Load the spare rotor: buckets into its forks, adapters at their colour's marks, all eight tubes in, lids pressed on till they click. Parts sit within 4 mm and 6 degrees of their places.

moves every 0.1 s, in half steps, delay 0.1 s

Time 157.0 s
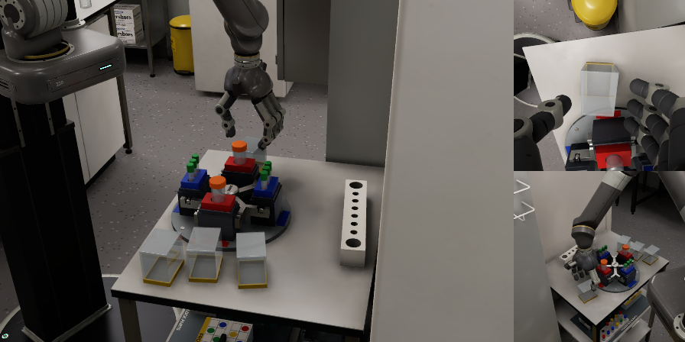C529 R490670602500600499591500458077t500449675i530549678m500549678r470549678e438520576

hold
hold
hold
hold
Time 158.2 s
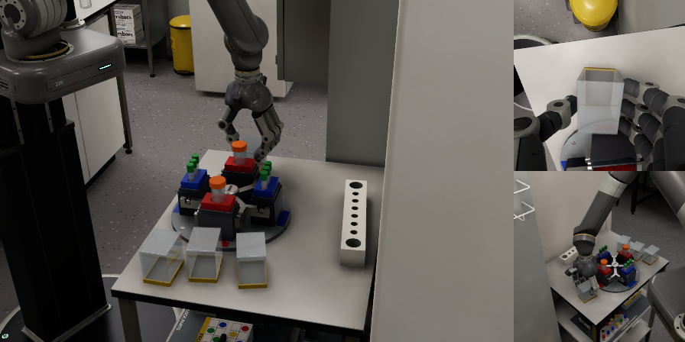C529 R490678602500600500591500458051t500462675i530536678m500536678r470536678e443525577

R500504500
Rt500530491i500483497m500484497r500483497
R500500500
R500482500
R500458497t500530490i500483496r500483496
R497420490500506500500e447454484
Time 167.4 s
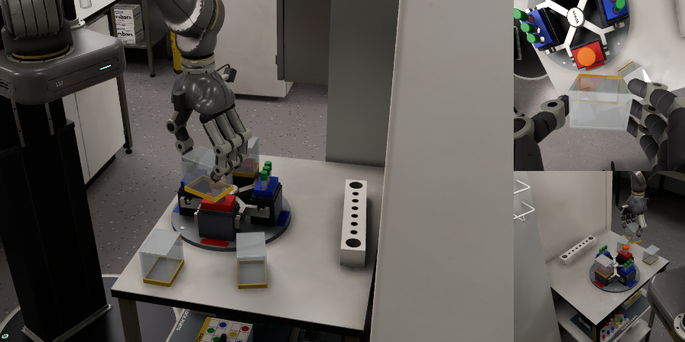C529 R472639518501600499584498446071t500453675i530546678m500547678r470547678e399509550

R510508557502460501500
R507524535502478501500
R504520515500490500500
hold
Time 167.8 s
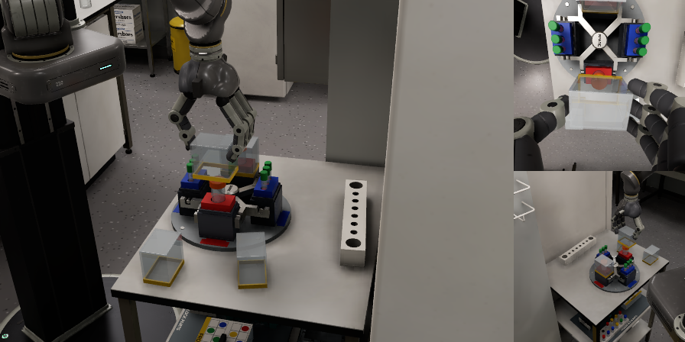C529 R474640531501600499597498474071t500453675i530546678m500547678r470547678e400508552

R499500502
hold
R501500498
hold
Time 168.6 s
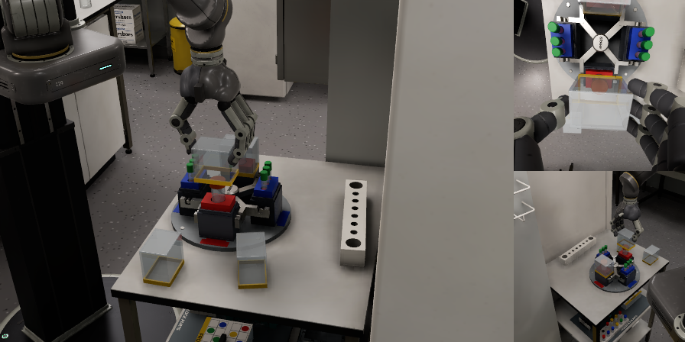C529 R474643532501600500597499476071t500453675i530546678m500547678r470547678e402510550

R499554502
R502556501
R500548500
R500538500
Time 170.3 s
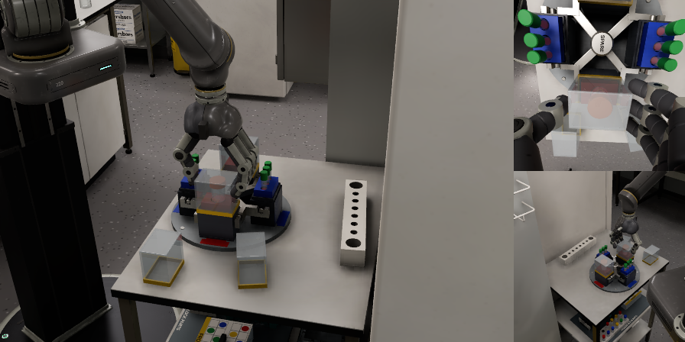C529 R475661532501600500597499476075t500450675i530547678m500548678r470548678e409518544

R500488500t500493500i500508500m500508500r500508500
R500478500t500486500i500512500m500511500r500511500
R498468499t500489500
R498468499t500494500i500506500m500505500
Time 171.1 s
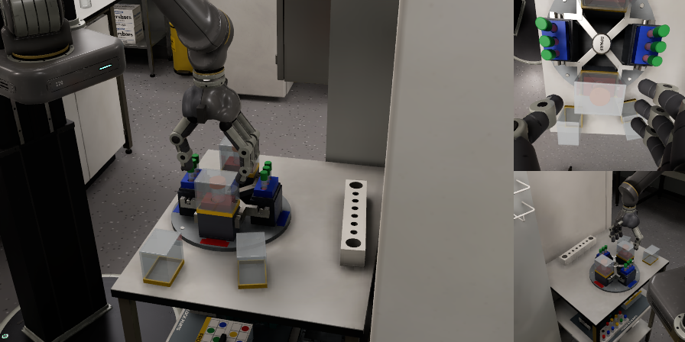C529 R474652532501600500597499476099t500438675i530560678m500560678r470560678e405513547

hold
R493478490t500507500i500495500m500495500r500495500
R479462475t500508500i500489500m500494500r500494500
R455484450i500494500e459494488
R437520427502502501500t500502500i500495500m500494500r500494500
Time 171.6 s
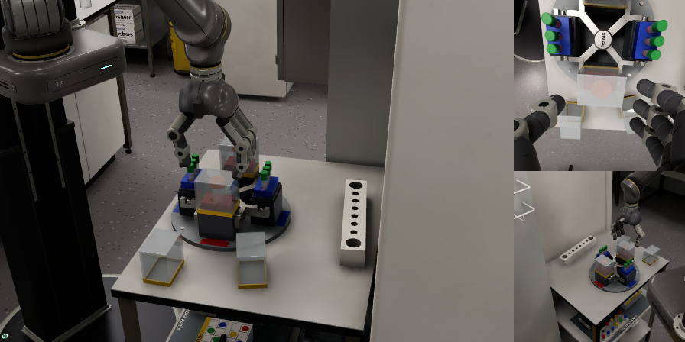C529 R472648529501600500597499476091t500442675i530556678m500557678r470556677e402511548

R433546419i500497500m500494500r500495500
R437560424500502500500t500503500
R439568431t500504500m500499500
R444570434499502502500t500512500i500495500m500496500r500495500
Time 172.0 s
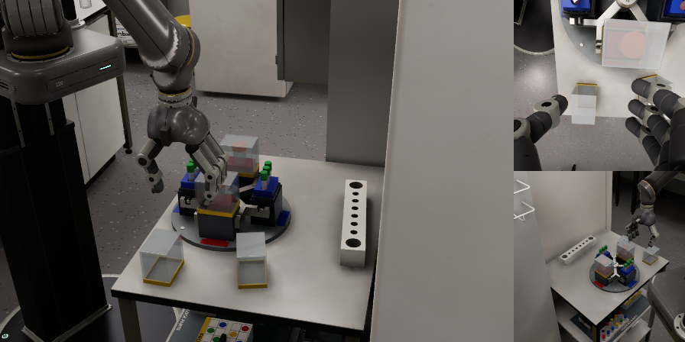C529 R457658511501600501597499475081t500445675i530550678m500550678r470550677e394518537

R458560449t500503500i500498500m500498500r500498500
R475542469i500500501m500499500r500500501
R487520488i500502500m500501500
Ri500501500
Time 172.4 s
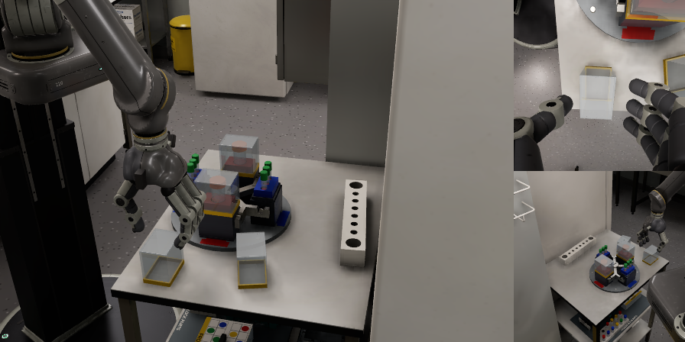C529 R448670501500600501597500474075t500450675i530549678m500548678r470549678e394524530

R500500500
hold
R500502500t500504500i500496500m500496500r500496499
R500518500t500512500i500488500m500488500r500488499
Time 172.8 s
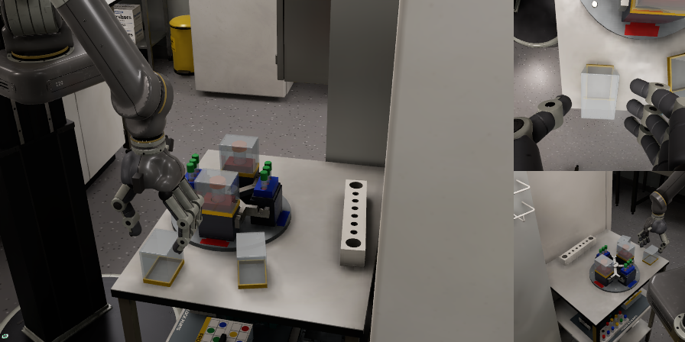C529 R448670501500600500597500474076t500449675i530549678m500549678r470550678e394524530

R500534500i500488500r500488500
R502538501t500512500i500488500m500488500r500488500
R502532501t500511500i500489500m500489500r500489500
R499518502t500506499i500497499m500498499r500498499
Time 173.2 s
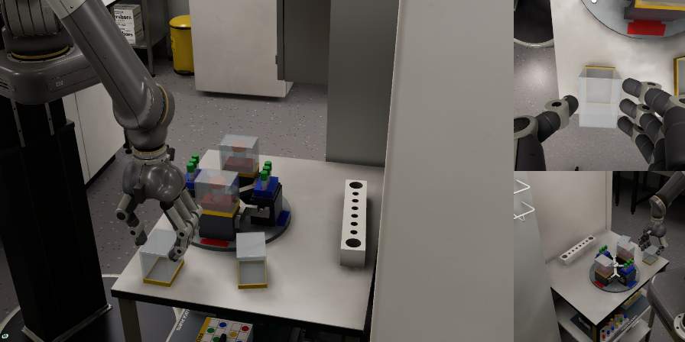C529 R448676501500600500597500474054t500460675i530538678m500537678r470538678e396527528

R497510500t500517496i500493498m500494498r500494498e498508493
Rt500528491i500488497m500488497r500489497
Rt500529491i500486497m500486497r500486497
Rt500530490i500483496m500483497r500484497
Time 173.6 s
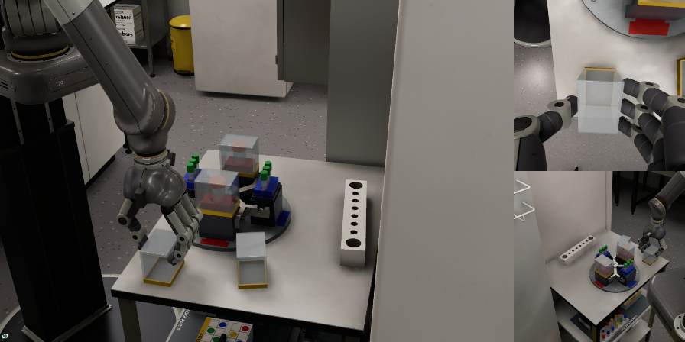C529 R448678501500600500597500474050t500463675i530536678m500536677r470536677e397529527

hold
R500504500
R500486503
R500460507
R504426528
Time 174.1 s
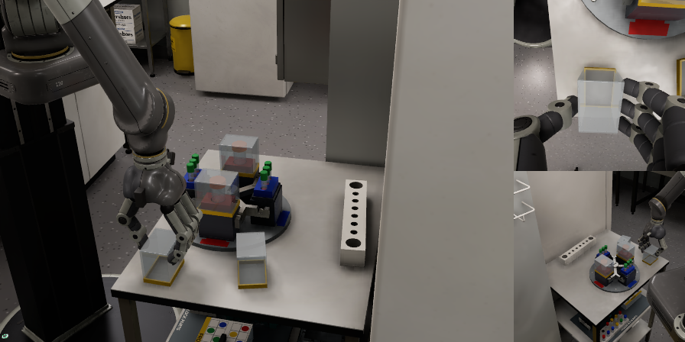C529 R448677501500600500597500474049t500463675i530536678m500536678r470536678e396528528

R508404550
R512406571500498500500
R516418583
R518428593
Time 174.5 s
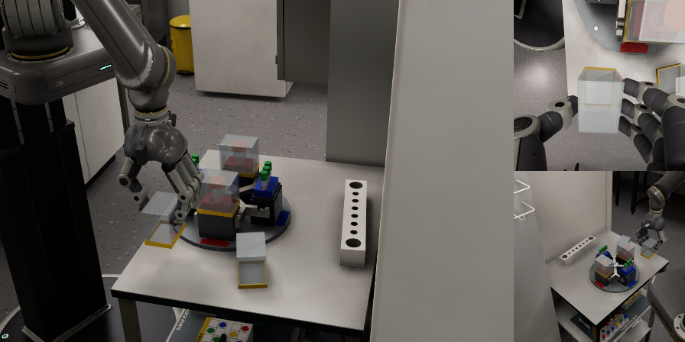C529 R450656514501600499597499475049t500463675i530536678m500536678r470536678e391511544

R519436599501500498500e488452571
R520444604501498498500e489458569
R521452607e495464568
R524462612
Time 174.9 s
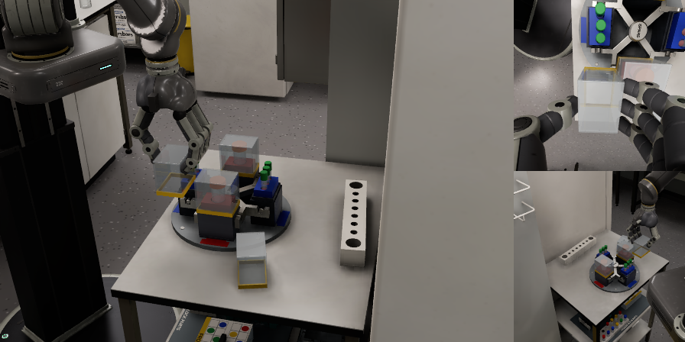C529 R454644533502600499597498476049t500463675i530536678m500536678r470536678e390503557

R525472608
R520494574
R513514537501498498500
R506514512
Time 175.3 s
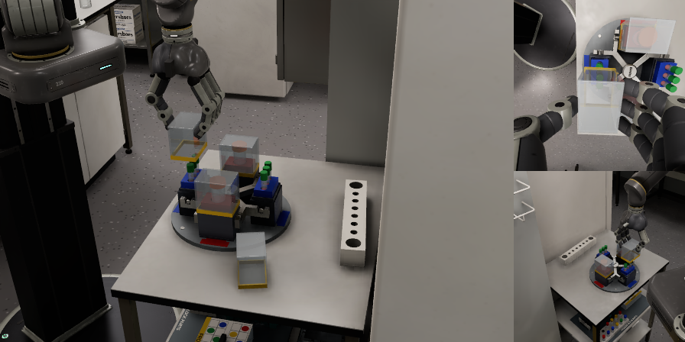C529 R459638555501600499597499476049t500463675i530536678m500536678r470536678e391498569

hold
R500500503
hold
R501502498
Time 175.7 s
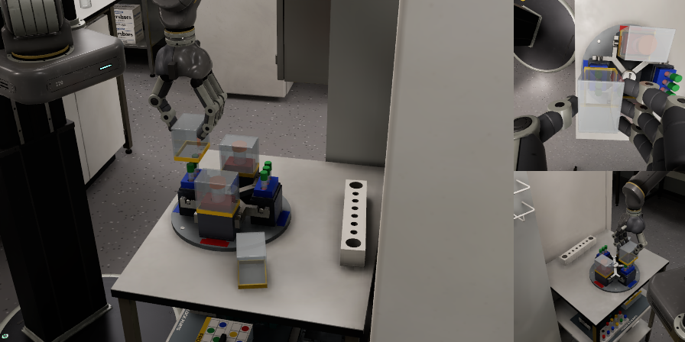C529 R460640556502600499597498477049t500463675i530536678m500536678r470536678e392499568

R498510499
R498520503500500503500
R499536502
R500550500
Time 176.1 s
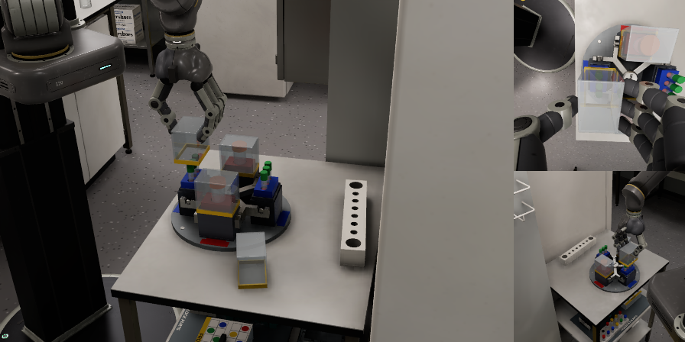C529 R459643557501600500597499477049t500463675i530536678m500536678r470536678e394500566

R499556502
R499552502
R500542500
R500532500
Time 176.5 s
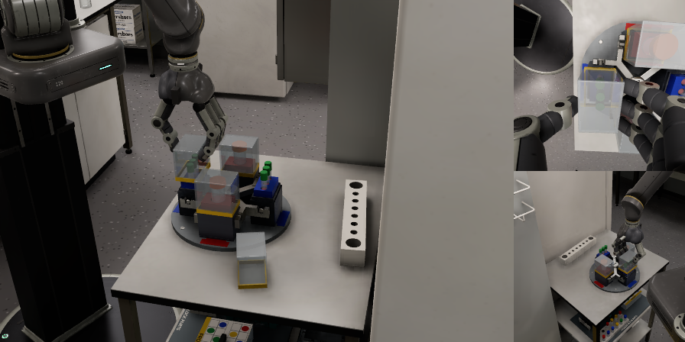C529 R459656557500600500597500476049t500463675i530536678m500536678r470536678e403506558

R500524500
R500520500
R500518500
R500524500
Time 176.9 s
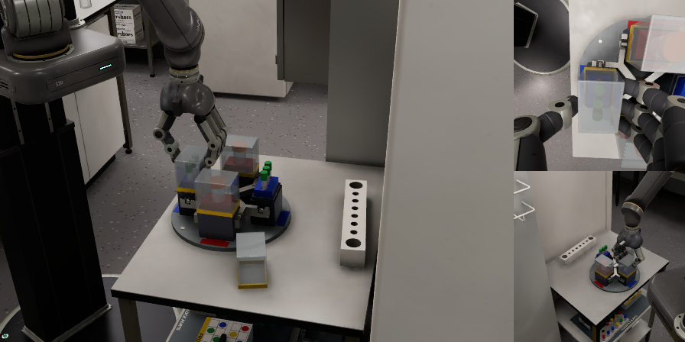C529 R460660556501600499597499476049t500463675i530536677m500536678r470536678e406507557

R500524500
hold
hold
hold
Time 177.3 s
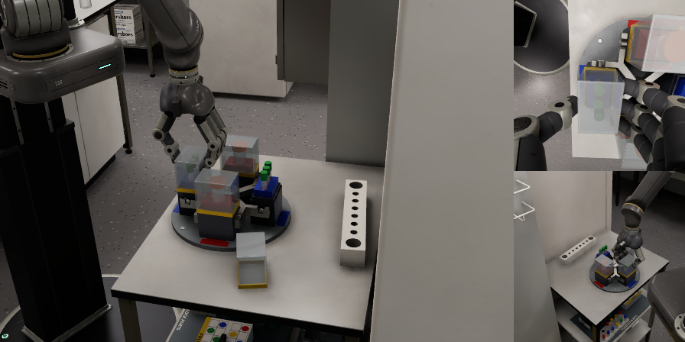C529 R460660556501600499597499477049t500463674i530535677m500535677r470535677e406508557

hold
hold
hold
R500510500500500500500t500515497i500492499m500492499r500492499e502506491
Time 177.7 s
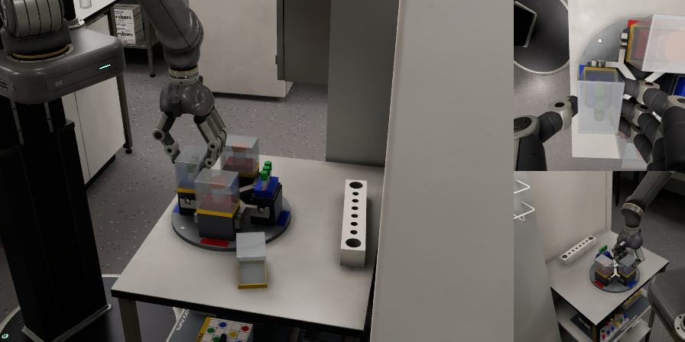C529 R460660556501600499597499477049t500463674i530535677m500535677r470535677e406508557

R500500500t500501500i500499500m500499500r500499500
R500498500t500499500i500501500m500501500r500501500
R500498500t500498500i500503500m500503500r500503500
R500494500t500497500i500504500m500504500r500504500
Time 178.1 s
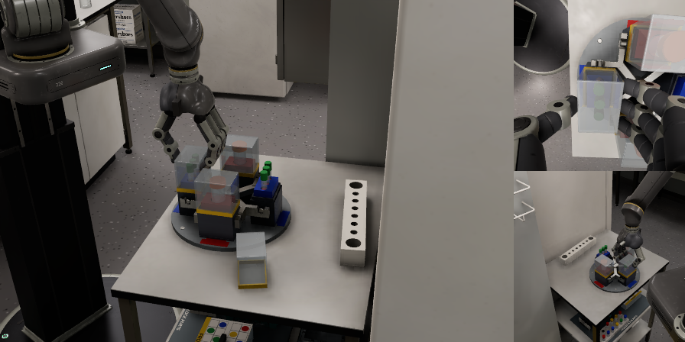C529 R460660556501600499597499477052t500461675i530537678m500537678r470537678e405508557

R500486500t500492500i500508500m500508500r500508500
R498468499t500487500i500510500m500511500r500510500
R502452494t500490500i500509500r500509500
R520448460500496500500t500494501
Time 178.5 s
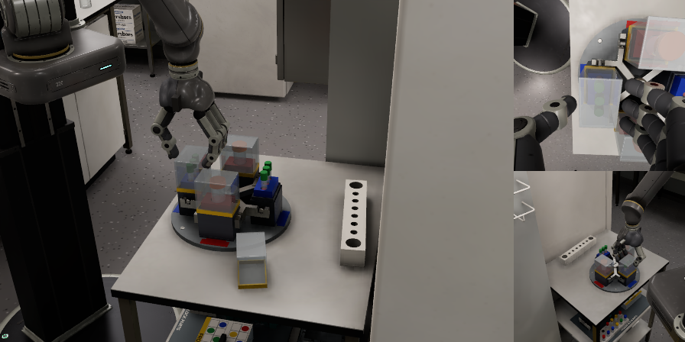C529 R460656556501600499597498477066t500454675i530544678m500544678r470544678e402506559

R541456424502490501500
R554480400502488501500
R558506391502486501500
R558524394500484500500
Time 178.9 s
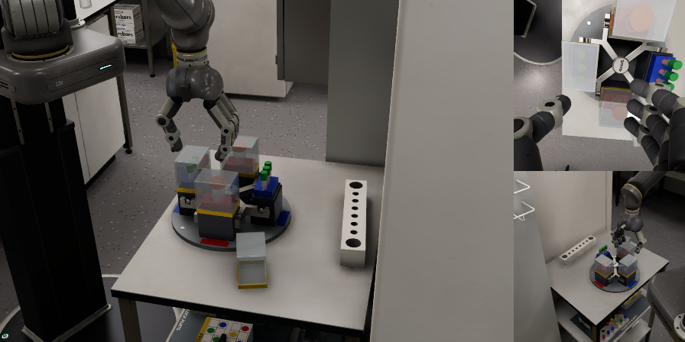C529 R469647539501600500599499484077t500448676i530549678m500549678r470549678e400510550

R557532395500484500500
R556540397499484502500e535574432
R556548400497486500500
R556560404498486499500
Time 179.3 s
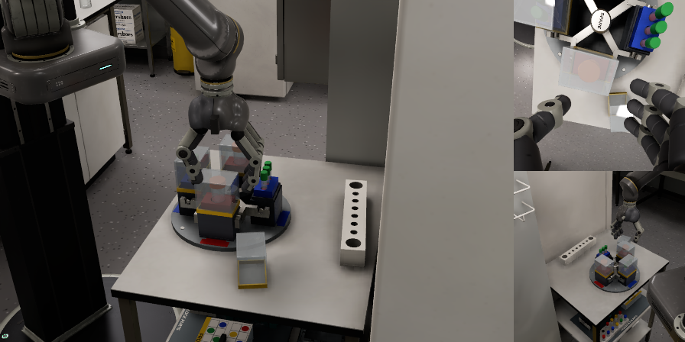C529 R480653518500600501600500495077t500448676i530549678m500549678r470549678e406522538

R551566414498488499500
R536560437497492498500
R523546462497496498500
R511524486
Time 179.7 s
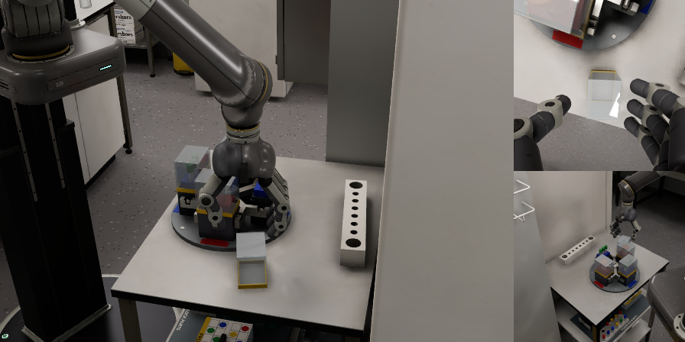C529 R490667500499600501600501503077t500448676i530549678m500549678r470549678e415540527

R502508497
hold
hold
R501518498t500509500i500491500m500492500r500492500
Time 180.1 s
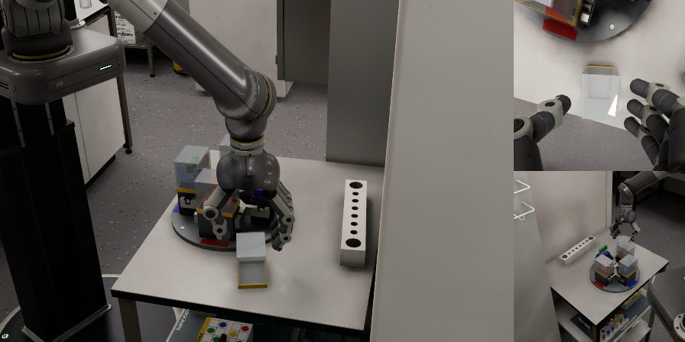C529 R492670498500600500600500504077t500448676i530549678m500549678r470549678e417543526

R501538498t500512500i500488500m500488500r500488500
R502540501t500512500i500488500m500488500r500488500
R502532501t500512500i500488500m500488500r500488500
R500518500t500501500i500500501m500500501r500500501
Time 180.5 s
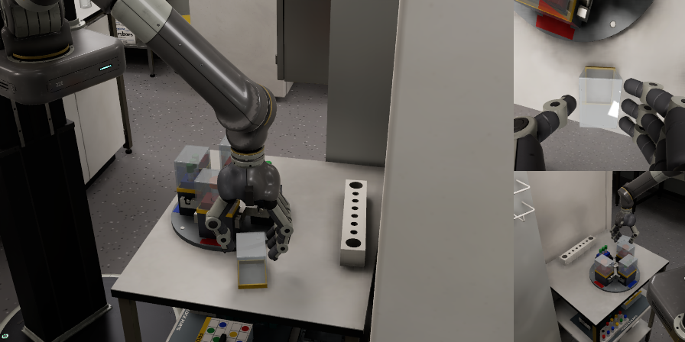C529 R492676498500600500600500504058t500458676i530539678m500539678r470539678e419547525

R498508499t500508498i500497499m500497499r500497499
Rt500520494i500492498m500492498r500492498
R500504500t500531490i500484496m500484496r500484496
hold
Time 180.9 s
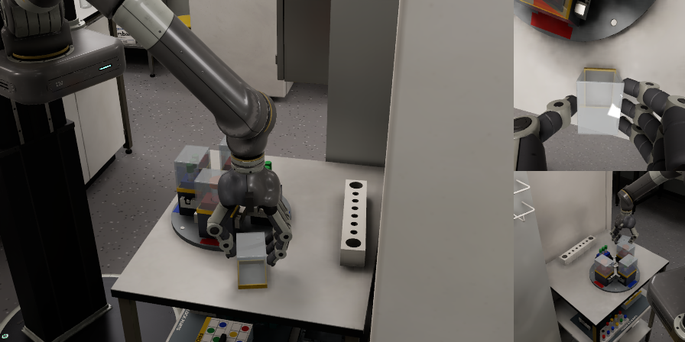C529 R492679498500600500600500504051t500462675i530536678m500536678r470536678e419548525

Rt500530490i500483496m500483496r500483496
R500498500
R500484500
R500462503
R504430515500504500500e482456514
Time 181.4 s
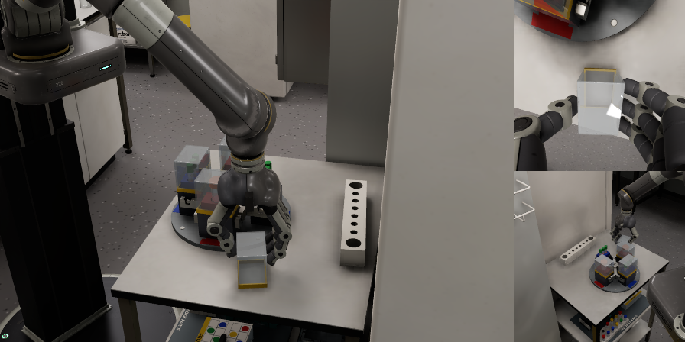C529 R492677498500600500600500504049t500463675i530536678m500536678r470536678e419547525

R505406531500510500500e478438526
R508404550500514500500e483432537
R509414566500514500500
R512424578500516500500
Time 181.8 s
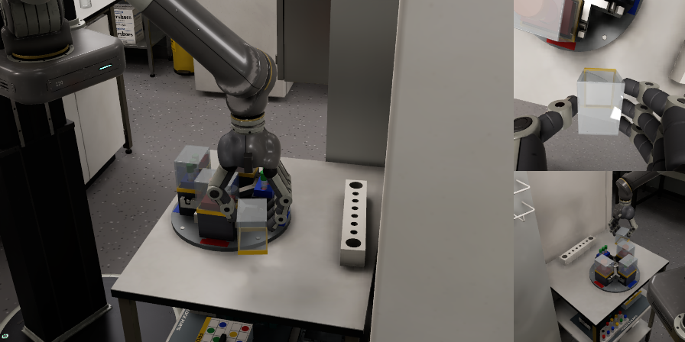C529 R493659504501600500600499497049t500463675i530536678m500536678r470536678e415535531

R513432587503516500500
R516442593503516500500
R514452595500516500500
R515464601500514500500
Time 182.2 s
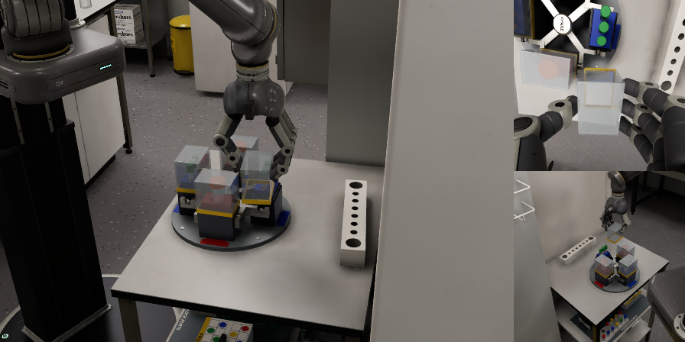C529 R496644523502600500599498485049t500463675i530536678m500536678r470536678e414522542

R515476601502512501500
R511498576502508501500
R508516546
R503514520
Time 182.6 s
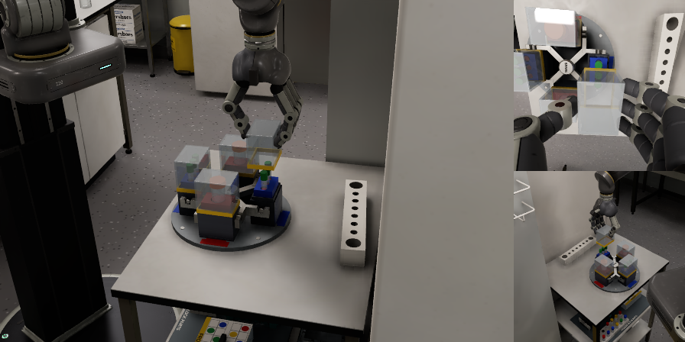C529 R499640545502600499597498476049t500463675i530536678m500536678r470536678e417516553

hold
hold
R500500500
hold
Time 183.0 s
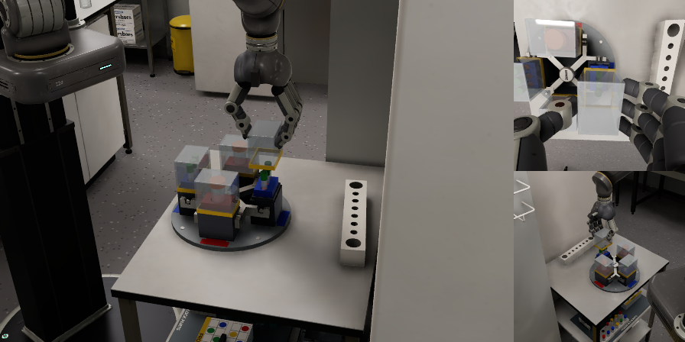C529 R499641546502600500597498476049t500463675i530536678m500536678r470536678e417516553

hold
R501500498
hold
hold
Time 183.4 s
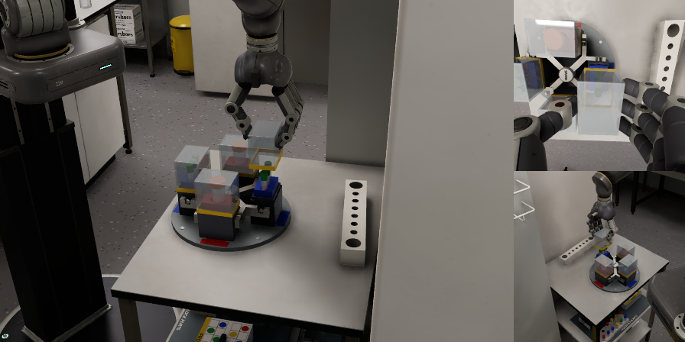C529 R500641546502600500597498476049t500463675i530536678m500536678r470536678e417516552

hold
hold
R499510502
R499524502502502501500
R500540500e515522483
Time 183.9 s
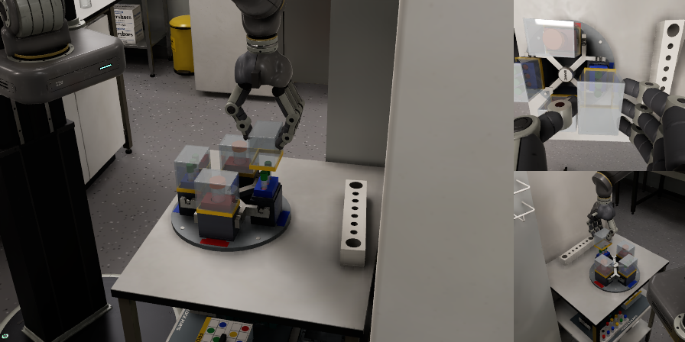C529 R500643546502600500597499476049t500463675i530536678m500536678r470536678e418517552

R500550497500500500500e517526480
R498554499
R499552502t500529491i500483496m500483496
R500544503
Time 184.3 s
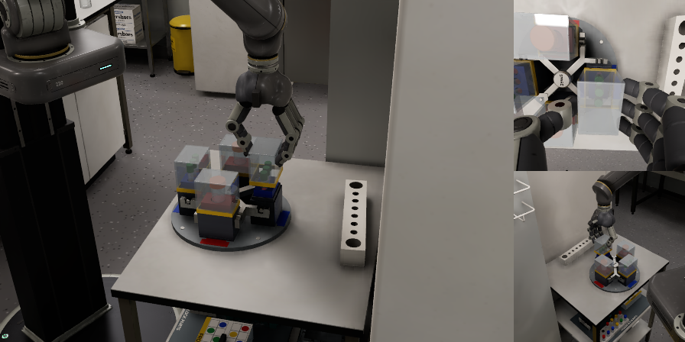C529 R500652546501600500597499475049t500463675i530536678m500536678r470536678e422522549

R500534500
R498524499
R500518500
R500520500
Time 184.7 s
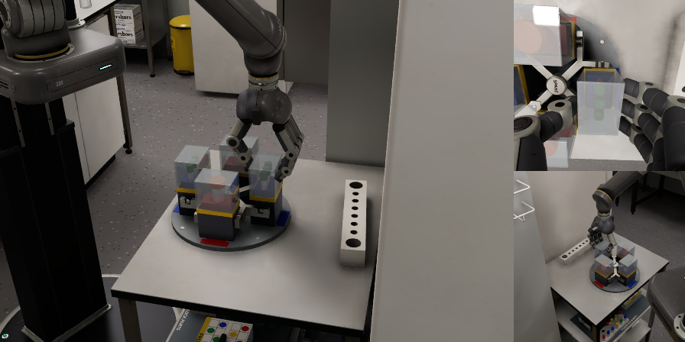C529 R500660546501600500597499475049t500463675i530536677m500536678r470536677e425526547

R500526500
R500526500
hold
hold
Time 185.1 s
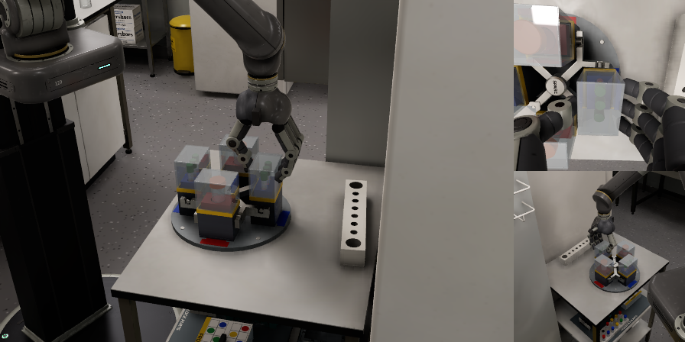C529 R500661546501600500597499475049t500463675i530535677m500535677r470536677e426526547

R500512500t500515497i500492499m500492499r500492499
R500502500t500501500i500500501m500499500r500499500
R500498500t500499500i500501500m500501500r500501500
R500498500t500498500i500503500m500503500r500503500
R500494500t500497500i500504500m500504500r500504500
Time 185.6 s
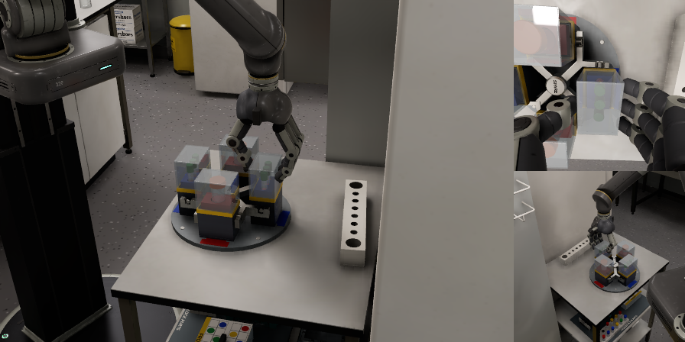C529 R500660546501600500597499475053t500461675i530537678m500537678r470537678e425526547

R500488500t500492500i500508500m500508500r500508500
R500472500t500482500i500515500m500515500r500515500
R497454500t500484500i500514500m500514500
R486428505t500490500r500509500
